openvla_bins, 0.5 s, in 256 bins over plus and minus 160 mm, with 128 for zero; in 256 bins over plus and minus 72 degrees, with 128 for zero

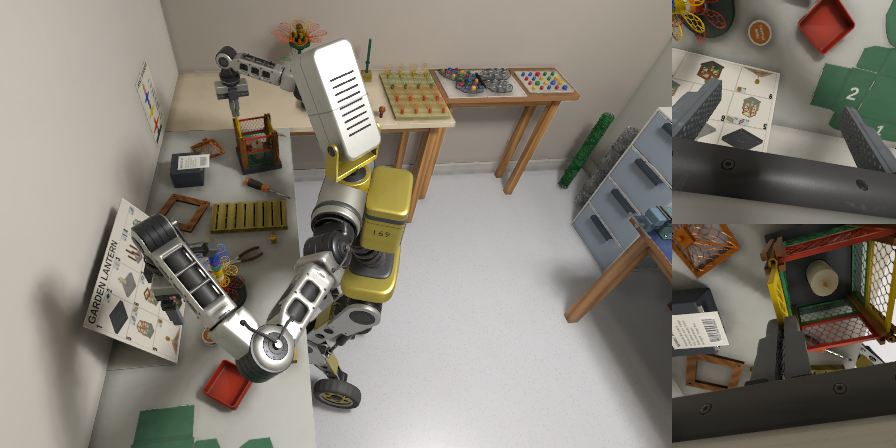R -376 -416 1523, -4 69 72, 94 -21 25, 4. L -335 154 883, -6 65 76, 13 76 -64, 110. Base. Camera 1925, 5 -65 -76

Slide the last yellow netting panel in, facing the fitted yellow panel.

128 155 155 133 127 129 0 128 128 128 128 128 128 255 128 128 128
